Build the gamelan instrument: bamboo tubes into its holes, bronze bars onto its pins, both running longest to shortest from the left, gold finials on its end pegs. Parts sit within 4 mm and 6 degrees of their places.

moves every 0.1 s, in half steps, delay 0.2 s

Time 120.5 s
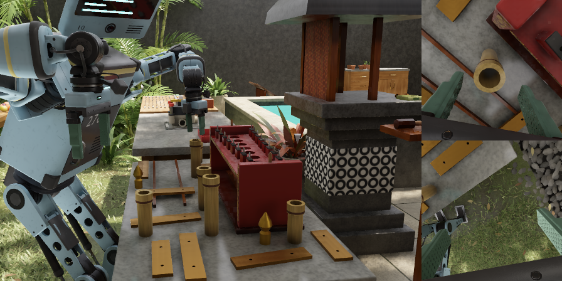C513 R434555467501600501478501403110e357505468 L484582650504600503562500422070e467508721

hold
hold
L497516499
L494534499500502500500
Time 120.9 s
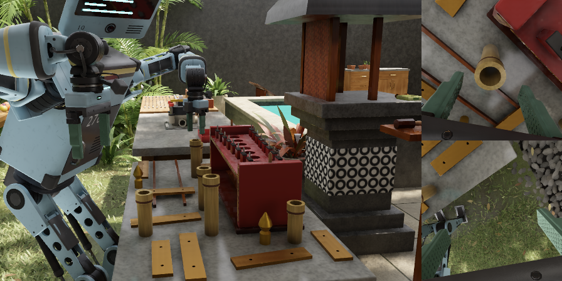C513 R434555467501600501478501403110e357505468 L484581650500600500561500421070e465509723

L494550499
L497554499e514516488
L497546499
L498530501
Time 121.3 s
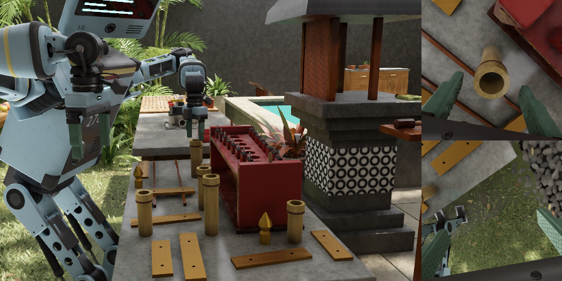C513 R434555467501600501478501403110e357505468 L483590650500600500561500421070e467512722

L500514500
hold
L500500500
L500500500500500500460
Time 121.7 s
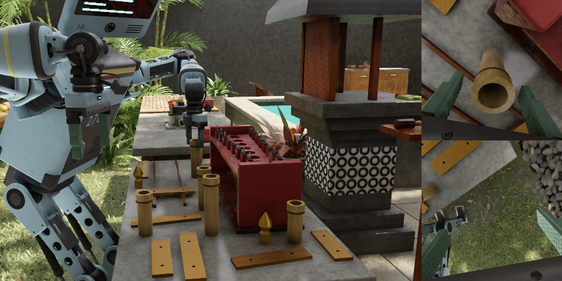C513 R434555467501600501478501403110e357505468 L483595650500600500561500421070e469514721

L500500500500500500460
L500500500500500500460
L500500500500500500460
L500500500500500500490
L500500500500500500490
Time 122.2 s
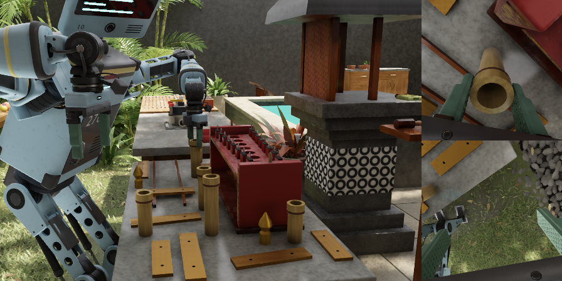C513 R434555467501600501478501403110e357505468 L483595650500600500561500421046e469514721

L500496500500500500490
L500484500
L500468500
L500442500
L500420500
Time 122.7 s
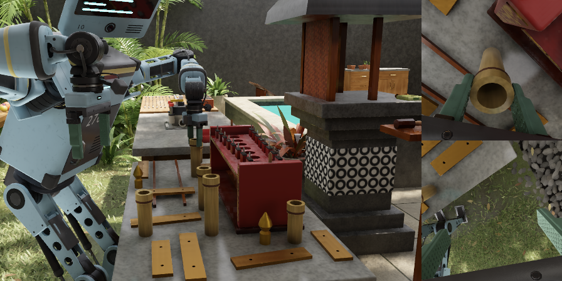C513 R435555467501600501478501403110e357505468 L483594650500600500561500421046e468514722

L500406500e478458508
L500398500e482468505
L500396500e486480505
L500396500e491484501
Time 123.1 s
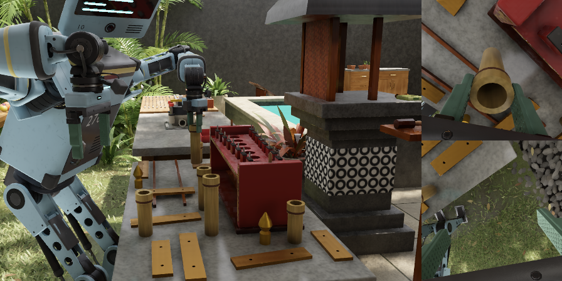C513 R434555467501600501478501403110e357505468 L483580650500600500561500421046e465507724

L506398498e497482495
L514400495500502500500
L529414490500506500500
L546432483500508500500
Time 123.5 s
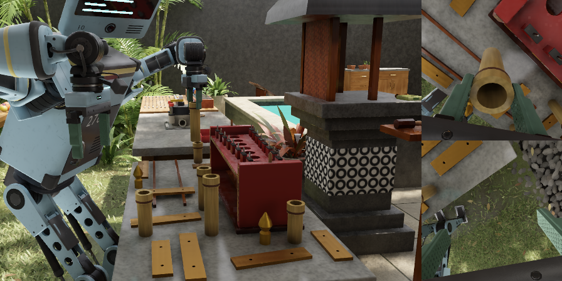C513 R434555467501600501478501403110e357505468 L484554650500600500561500421046e462503724

L569454477500512500500
L586470470502514499500e533480446
L595474466502516499500e536482436
L598474466501518497500e537486433
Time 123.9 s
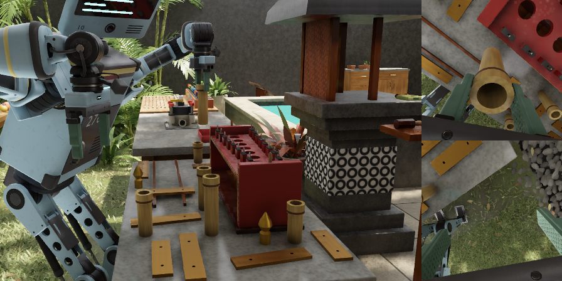C513 R434555467501600501478501403110e357505468 L494539647500600500556500417046e466498717

L595478468499518498500e533486431
L586484470499516498500e527486433
L566506476501512497500e522498448
L545528484501508497500
